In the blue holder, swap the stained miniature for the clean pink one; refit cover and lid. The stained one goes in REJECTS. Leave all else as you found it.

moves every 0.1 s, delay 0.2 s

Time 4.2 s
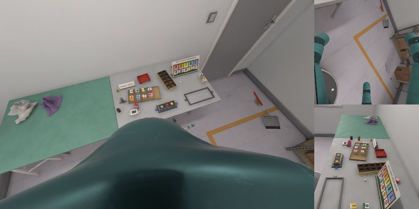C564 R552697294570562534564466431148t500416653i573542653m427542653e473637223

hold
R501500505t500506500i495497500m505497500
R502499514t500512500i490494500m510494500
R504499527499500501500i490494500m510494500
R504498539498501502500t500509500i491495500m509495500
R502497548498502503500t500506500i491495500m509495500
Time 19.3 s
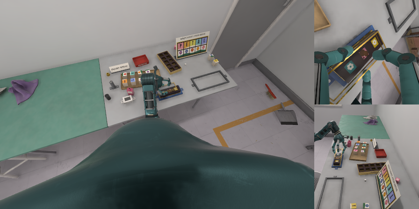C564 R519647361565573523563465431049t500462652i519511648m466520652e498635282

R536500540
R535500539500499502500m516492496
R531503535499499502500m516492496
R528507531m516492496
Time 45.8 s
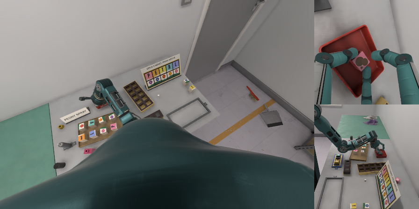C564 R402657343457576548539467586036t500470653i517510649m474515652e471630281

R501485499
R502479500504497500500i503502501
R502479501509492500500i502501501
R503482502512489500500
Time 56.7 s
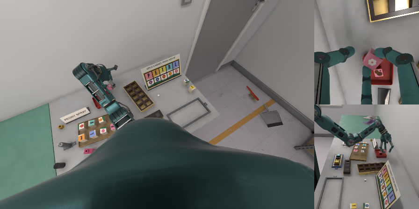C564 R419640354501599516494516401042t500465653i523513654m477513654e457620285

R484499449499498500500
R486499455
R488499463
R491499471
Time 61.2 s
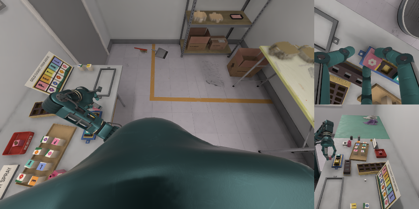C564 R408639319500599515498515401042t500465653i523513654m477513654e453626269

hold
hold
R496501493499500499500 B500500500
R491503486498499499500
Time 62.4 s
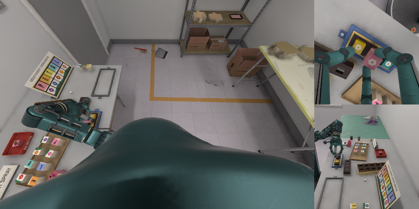C564 R396646300509599505503505400042t500465653i523513654m477513654e446622262

R500506499500500500500
hold
hold
hold
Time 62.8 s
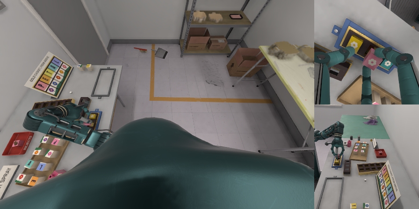C564 R395649299509599504503504400042t500465653i523513654m477513654e446622261

R499508501497500497500
R498515502494501495500
R498515502495501496500
R499509501
R498504501
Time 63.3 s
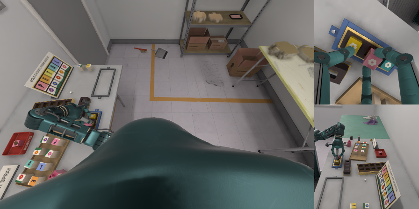C564 R395653299514599499502499400042t500465653i523513654m477513654e445621263

R498502502501500501500
R500502500505500504500
R503502497509500508500
R504502495510500509500
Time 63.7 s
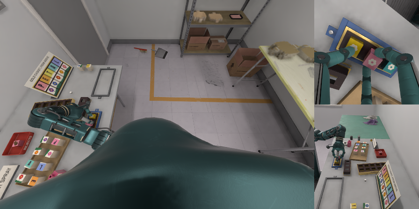C564 R394654300513599500502499400042t500465653i523513654m477513654e445622262

R504502496509500508500
R503504496508500505500
R502505497507500502500
R500504497506500501500
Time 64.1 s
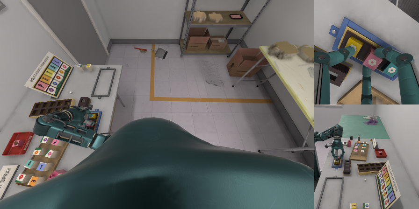C564 R395655299502599513501513401042t500465653i523513654m477513654e452628257

R500503498505500500500
R500502499504500500500
hold
hold
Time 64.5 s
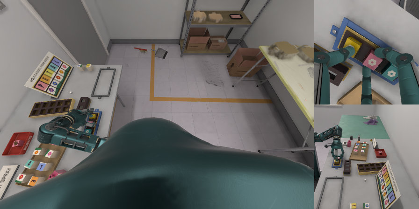C564 R395657298500598521501521402042t500465653i523513654m477513654e454630255

Ri497498499m502499499
R501501501i499499500m501500500
Rt500499500i501500500m499500500
Rt500498500i501501500m499501500
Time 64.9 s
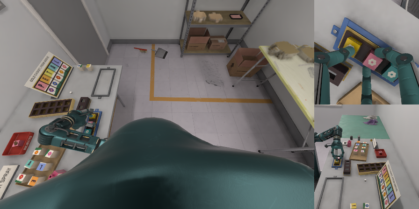C564 R395657298500598522501522402042t500465653i523513654m477513654e454630254

Rt500497500i502501500m498501500
Rt500497500i503502500m497502500
Rt500495500i507504500m493504500
R500499500t500490500i516509499m484509499
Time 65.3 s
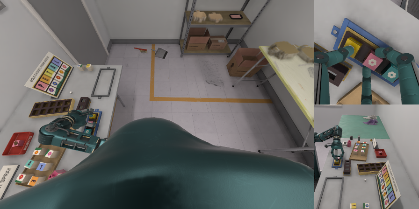C564 R395657298500598522501522402046t500462653i524514654m476514653e454630255

R500493500t500489500i518510498m480512498
R498485500t500493500i510506499m482510498
R492480505505500500500t500499500m495503500
R486480511510500500500t500503500i499499500m502499500
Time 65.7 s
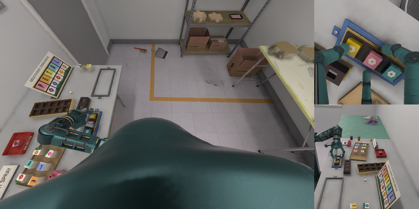C564 R395654298500598522501522402078t500452653i540523652m459524652e454629255

R480485516514500500500t500504500m505497501
R475490520517499500500
R474495522518499500500
R474497522518500501500
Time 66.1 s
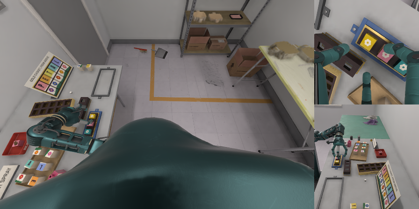C564 R387648304501592539501539408074t500455653i539523652m461523652e448625254

R477497519516500501500
R480498516514499501500
R483498514511499501500
R486498512508500501500
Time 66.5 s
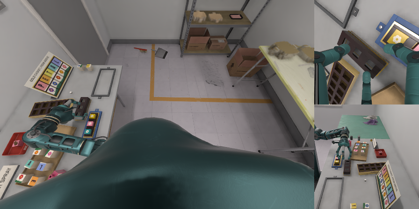C564 R379646312500582557501557418073t500455653i539523652m461522653e444622254

R489498510505500500500
R492499508503500500500
hold
hold
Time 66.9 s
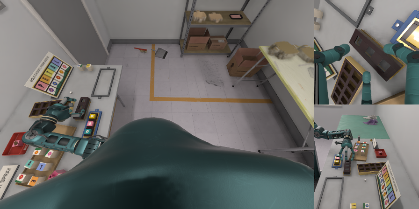C564 R373646317500576566501565424073t500455653i539523652m461522653e438617255

hold
R500506505
R499512510
R499516514
R499516514
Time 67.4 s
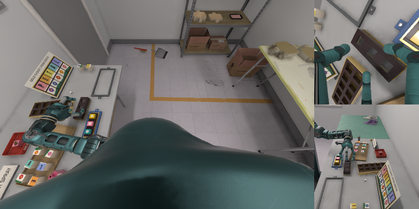C564 R372647319500575566501566425073t500455653i539523652m461522653e438616256

R499514512500499501500
R500511509
R501508507
R500504505
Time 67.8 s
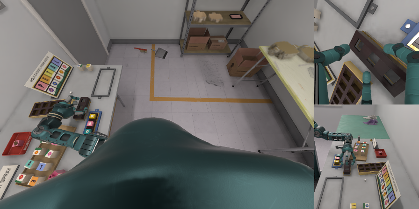C564 R372653324499575566501566425073t500455653i539523652m461522653e437615259

R499502502
hold
hold
hold
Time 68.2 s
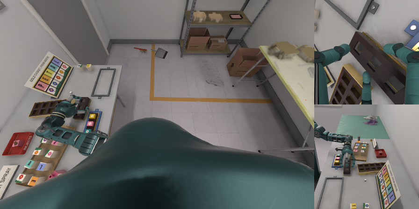C564 R372655326499575566501566425073t500455653i539523652m461522653e437614259

Rt500506500i495497500m505497500
Rt500512500i490494500m510494500
R500500499t500512500i490494500m511494500
Rt500502499i497499499m503498499
Rt500500499i498499499m502499499
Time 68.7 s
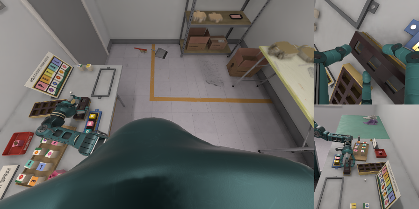C564 R372655326499575566501566425064t500460653i536521653m465520653e437614259

R501499500
R502492499
R504485496
R511482486500500499500
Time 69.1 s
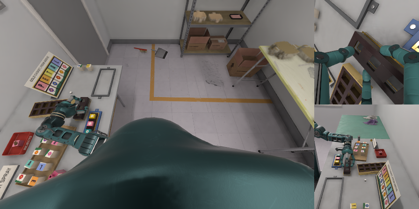C564 R372655325499575566501566425057t500465652i533519652m468519652e437615259

R521484475
R529490465499500498500
R532495461
R530498463500501498500
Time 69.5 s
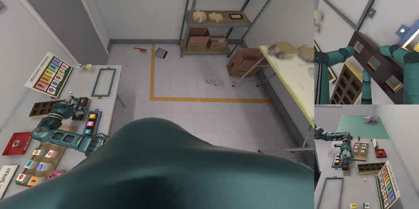C564 R378648318499576565502565424057t500465652i533519652m468519652e445623254

R527500467500501498500
R522501473
R518502478
R512503485
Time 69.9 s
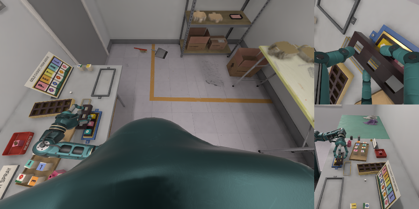C564 R389647305501576565503565424057t500465652i533519652m468519652e453630249

R508504491
R504503496
hold
R500500500
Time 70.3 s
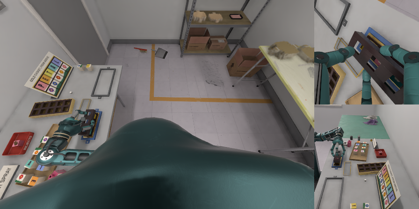C564 R395649298501576565503565424057t500465652i533519652m468519652e458633245

hold
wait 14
R499504501498500498500
R498508502497500497500
R497508503497500495500
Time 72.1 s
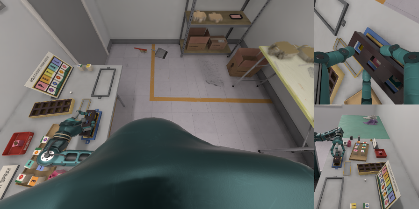C564 R395649298501576565503565424057t500465652i533519652m468519652e458633245

R496506502497500494500
R497504501
R499505501499500498500
R500505500
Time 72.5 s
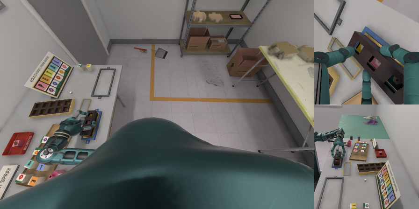C564 R394652299507579561508561421057t500465652i533519652m468519652e455631246

hold
R501501498
R503501497500500501500
R504501497501500503500
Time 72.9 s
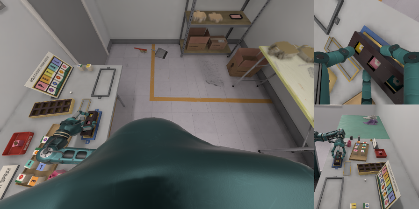C564 R393653299508579561508561421057t500465652i533519652m468519652e455631246

R504502498502500506500
R504503499502500507500
R503504499502500507500
R501504500502500505500
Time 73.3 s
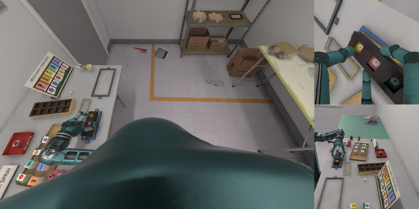C564 R395654298505578562506562422057t500465652i533519652m468519652e458633246

R500504501
hold
hold
hold
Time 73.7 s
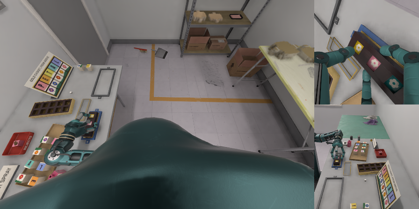C564 R395656298499577564501564423057t500465652i533519652m468519652e461634245

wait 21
R500501501t500497501i501500500m499500500
Rt500493501i504502500m496502500
R500500501t500491500i506503500m494504500
Rt500493500m494504500
hold
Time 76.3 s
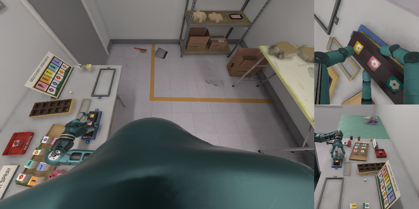C564 R395656298499577564501564423060t500462653i534519652m467519652e461634246

R500500500500500501500m498501500
R500499500
R500493499
R498485500
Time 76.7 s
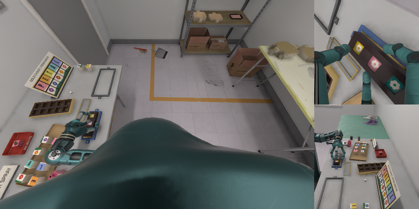C564 R395656298499577564501564423072t500456652i538522652m461522652e461634246

R490482508
R481484517501500499500
R472490525
R468497529
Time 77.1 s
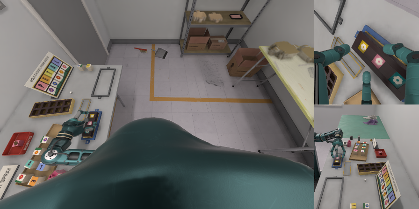C564 R392650300499577564501564423072t500456652i538522652m461522652e456632247

R468500528501500500500
R472501525
R478501520
R483503516
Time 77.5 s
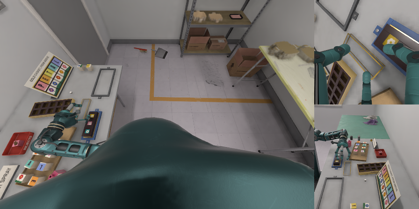C564 R380649311500576565501565424072t500456652i538522652m461522652e444622252

R488504511
R492505507
R496503503
hold
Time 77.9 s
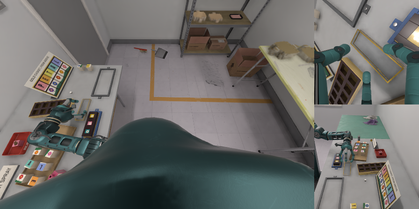C564 R374650317500576565501565424072t500456652i538522652m461522652e439618255

hold
R500503505497500500500t500497500i503501500m498501500
R499506510494500500500m497502500
R499507515491500500500
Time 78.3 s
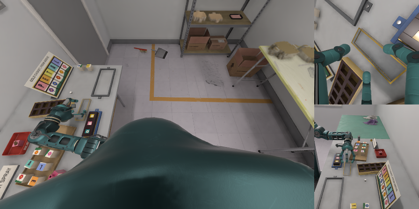C564 R372651318499576565501565424072t500456652i538522652m461522652e438616255

R499508516489500500500
R499509516488500500500
R499509513490500500500
R499511510493500500500
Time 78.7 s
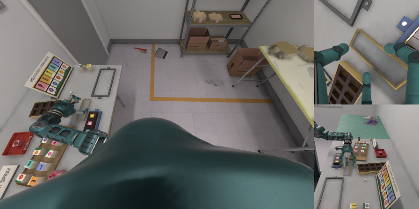C564 R372655324500585552501552415078t500453652i541524652m459524652e436613262

R500513507
R500511504
R500508502
hold
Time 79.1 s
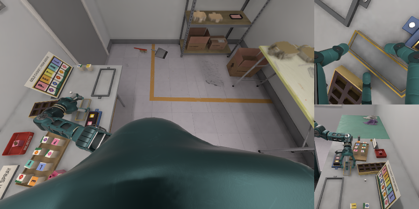C564 R372660327500588547501547412078t500453652i541524652m459524652e435610265

hold
hold
Rt500508500i495497500m505497500
hold
Rt500508500
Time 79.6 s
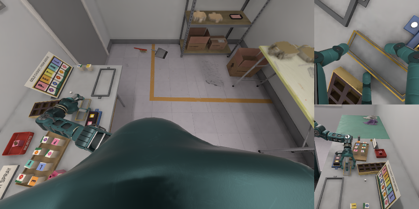C564 R372661328500588547501547412076t500454653i540523652m459524652e434609265

Rt500507500i496497500
Ri496498500
Ri496498500
Ri496497500
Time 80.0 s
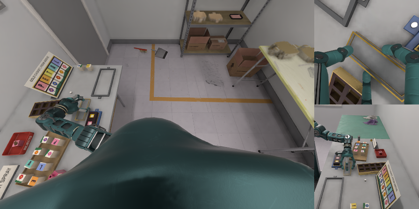C564 R372661328500588547501547412062t500464653i535520652m463521652e434609265

Ri496498501m501499500
Rm502499500
Ri496498501
Ri495497499
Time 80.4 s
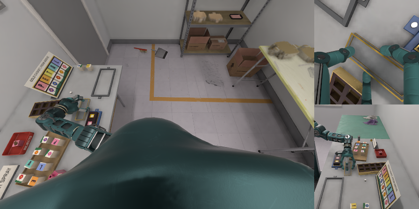C564 R372661328500588547501547412060t500465653i533519653m463521652e434609265

Ri493496498
R500499500
R500491500
R501482499
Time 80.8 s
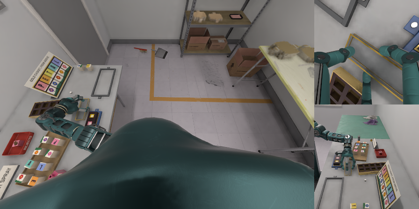C564 R372661328500588547501547412059t500465653i531518653m462522653e434609265

R507472493
R514468484499500499500
R524475471498500497500
R532486461498500496500
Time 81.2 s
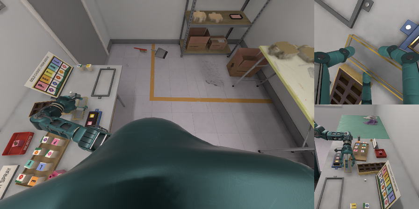C564 R374651325500588547502547412059t500465653i530517653m461522653e438614263

R534495459499501496500
R530499463499501497500
R525501470499501497500
R520503476499500497500
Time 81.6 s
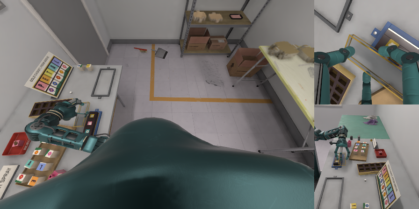C564 R387647309504589545503545411059t500465653i530517653m461522653e447624255

R514504483499500498500
R509505489
R505503495
hold
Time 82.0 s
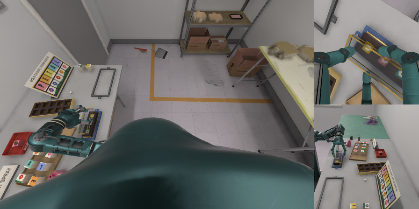C564 R394648302506590544504544410059t500465653i530517653m461522653e452629251

hold
hold
R502500500499505501500
R504500499498508502500
R503501500497507502500
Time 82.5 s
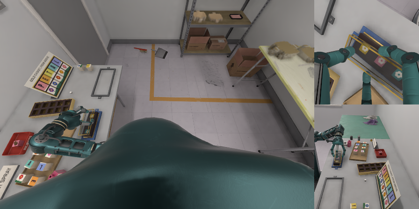C564 R394649301506590544504544410059t500465653i530517653m461522653e452629251

R501503501497503500500
R500504501
R500504501
R501503500499500500500
